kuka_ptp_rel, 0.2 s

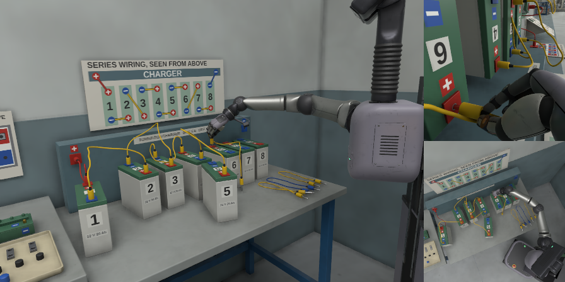R joints 100 56 77 57 -57 -44 -85, 671 -359 214, 53 -28 -80, 47 88 1, 0, tips 12 32 104, 14 47 105, 5 37 60, -8 34 53. Torso joints 704. Base. Camera 244 927 503, 31 -92 -22, -95 -31 -4

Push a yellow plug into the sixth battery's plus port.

PTP_REL {A1 -0.89, A2 -0.11, A3 0.00, A4 -0.25, A5 0.56, A6 0.68, A7 -0.71}
SET_index({index_x -0.3, index_y -1.1, index_z 0.1})
SET_middle({middle_x 0.0, middle_y 0.1, middle_z -2.4})
SET_ring({ring_x 0.0, ring_y 0.0, ring_z -1.3})
